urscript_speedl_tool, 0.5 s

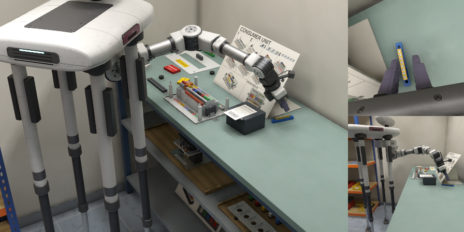R 429 1002 1797, 47 87 15, 31 0 -95, 23. Base. Camera 1077, -1 50 87, 100 3 0

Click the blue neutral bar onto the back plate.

speedl(in_tool([-0.014, 0.000, 0.027, 0.00, 0.00, 0.00]), a=5)
rq_move(202)
set_base([0.000, 0.000, 0.000])
